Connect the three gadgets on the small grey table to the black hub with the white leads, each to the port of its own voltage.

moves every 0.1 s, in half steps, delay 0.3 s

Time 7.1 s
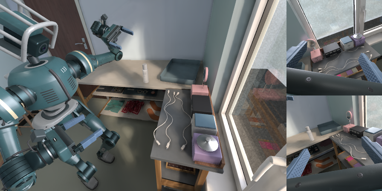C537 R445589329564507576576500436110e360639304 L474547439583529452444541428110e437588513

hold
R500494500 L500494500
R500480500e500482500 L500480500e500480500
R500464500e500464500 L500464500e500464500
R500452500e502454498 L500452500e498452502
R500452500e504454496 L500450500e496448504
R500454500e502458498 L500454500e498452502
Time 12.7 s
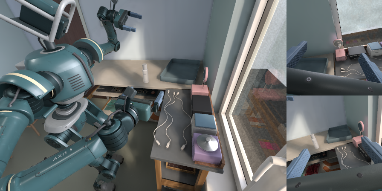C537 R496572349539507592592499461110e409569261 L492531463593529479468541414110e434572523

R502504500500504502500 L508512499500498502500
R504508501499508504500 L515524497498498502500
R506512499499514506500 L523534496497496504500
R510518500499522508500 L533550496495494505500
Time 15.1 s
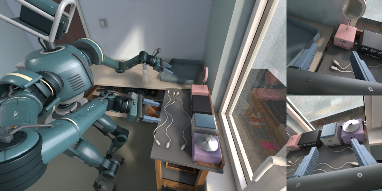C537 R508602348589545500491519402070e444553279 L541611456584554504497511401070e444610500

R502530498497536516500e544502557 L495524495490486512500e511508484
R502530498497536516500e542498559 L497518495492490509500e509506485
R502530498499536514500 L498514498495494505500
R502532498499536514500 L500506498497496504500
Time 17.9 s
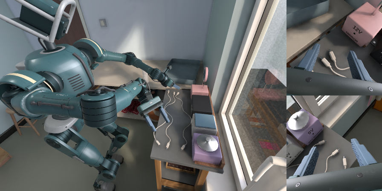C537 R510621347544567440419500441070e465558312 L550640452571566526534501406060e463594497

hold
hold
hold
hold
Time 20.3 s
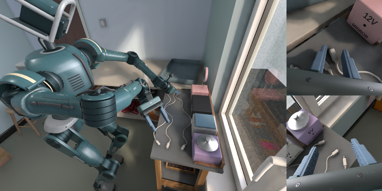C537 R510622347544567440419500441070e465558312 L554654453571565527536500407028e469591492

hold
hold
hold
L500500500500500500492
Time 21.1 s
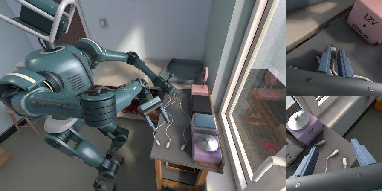C537 R510622347544567440419500441070e465558312 L554654453571565527536500407012e469591492

L499492496500506500495
L498480489500512500500
L495470481500520500500
L494466464500528500500
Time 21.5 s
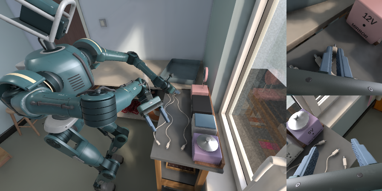C537 R510622347544567440419500441070e465558312 L554653452571565526534500406010e469591492

L495468448500534500500
L496476434500536500500
L496488422500536500500e512490490
L501496421500536500500
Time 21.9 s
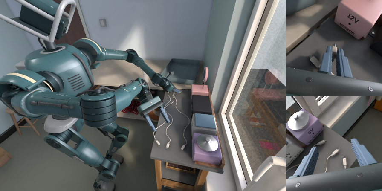C537 R510621347544567440419500441070e465558312 L553648447574566514519500402010e467588495

L507502430498534500500
L514508448498530500500
L517508464500526500500
L516506479500518500500
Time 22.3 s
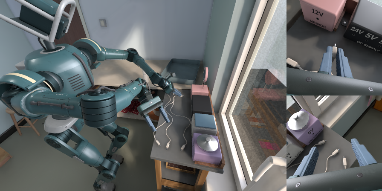C537 R510621347544567440419500441070e465558312 L553645431575566494492500400010e470586494

L512504488500512500500
L507502493
L502500498500502500500
hold
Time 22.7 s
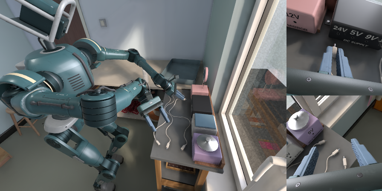C537 R510622347544567440419500441070e465558312 L556647424573566482476500403010e472586491

hold
hold
L504502499
L511502498
L515500495
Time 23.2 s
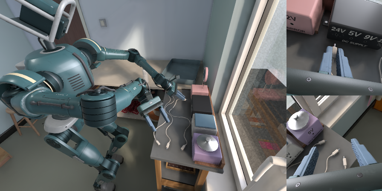C537 R510622347544567440419500441070e465558312 L557647424573566480474500403010e472586490

L520500493
L520500493
L517500495
L513498496
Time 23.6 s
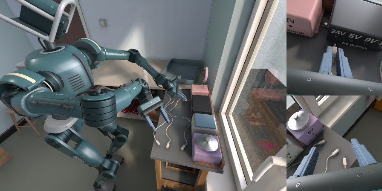C537 R510621347544567440419500441070e465558312 L560647423573566481474500403010e473586488

L511498496
L511498496
L513500498e508492491
L511500498
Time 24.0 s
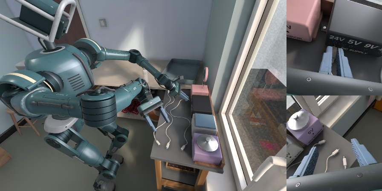C537 R510622347544567440419500441070e465558312 L563647422573566480474500403010e475586486

L511498498
L511498498
hold
hold
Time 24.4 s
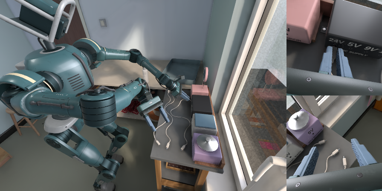C537 R510621347544567440419500441070e465558312 L564647422572566481474500403010e476585485

L513498496
L517498497
L519498495
L521496496
hold
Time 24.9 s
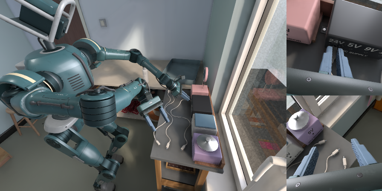C537 R510621347544567440419500441070e465558312 L564647422572567481474500403010e476585484

hold
hold
L511498498
L506498499
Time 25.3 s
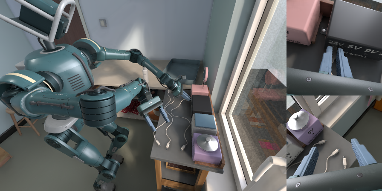C537 R510621347544567440419500441070e465558312 L565647421571567481474500403010e477585483

L502498500
L498498500
L496498499
hold
hold
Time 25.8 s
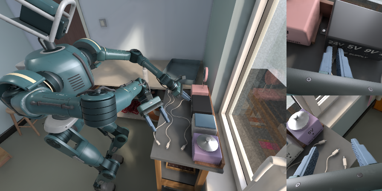C537 R510622347544567440419500441070e465558312 L565647421572566481474500403010e476585484

L500498500
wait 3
R508508499500502500478 L498498502500500500515
R520516502500504500500 L496498501
R538532503498508500500
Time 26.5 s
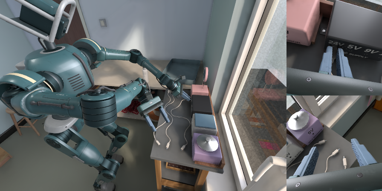C537 R510622347544567440419500441070e465558312 L565647421573566481474500403010e476585484

R554544504498510500500
R570556505498512500500 L500498500
R579562504498514500500 L496490501
R574560506498512498500 L493480505500498500500
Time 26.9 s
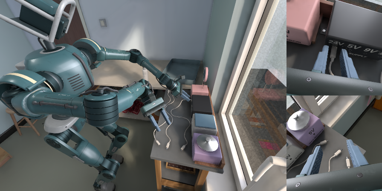C537 R514625347542566438417500444048e466561315 L564647421573566481474500403025e476585484

R564552506498510498500 L490474510500496500535
R546538504498506498500 L484468521500488500500
R530522502498504498500 L477468534500480500500
R514510501 L472472550500472500500
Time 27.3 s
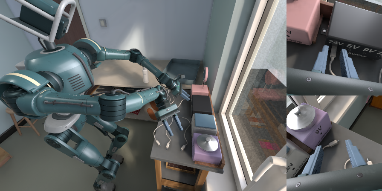C537 R530637348536565433412499452048e468571329 L564645422573566481474500403025e475584486

L469476557500466502500
L466478563500464502500
L466476563500462502500e485486526
R502500500 L466478565500462502500
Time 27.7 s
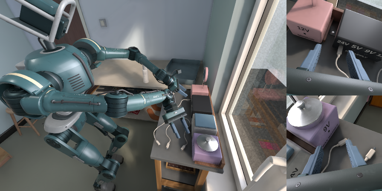C537 R537643349534564431410500456048e467578339 L558637431575566493491500400060e471582493

L468478563502462500500
L469482557502466500500
L473484548500472502500
L482488533500480502500
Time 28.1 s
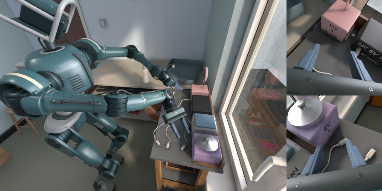C537 R537643349534564431410500456048e467578339 L551632444573566514519500402060e468580498

L488492522500486500500
L494496509
hold
hold
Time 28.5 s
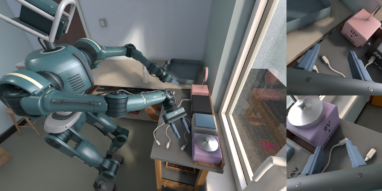C537 R537643349534564431410500456048e467578339 L546629453569567527536500407060e466579500

L502500500
hold
R502502502500500500469
R507508505500498500500
R514514511500496500500
R521520516500496500500
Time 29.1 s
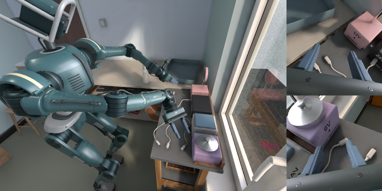C537 R537643349534564431410500456046e467578340 L545629454569567529539500408060e466579501

R522526514500496500500
R514532511500496500500
R507532503
R504524503
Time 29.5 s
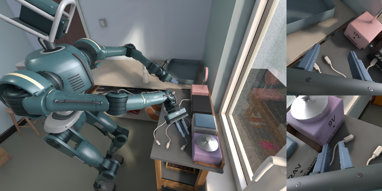C537 R541647352536564432411500454017e466583348 L545629454569567529539500408060e466579501

R502514500
hold
hold
hold
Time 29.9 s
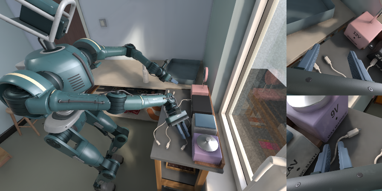C537 R542652353536564432412500453017e463587353 L545629454569567529539500408060e466579501

hold
R500500500
R500504500
R500508500
R500510500
R500510500
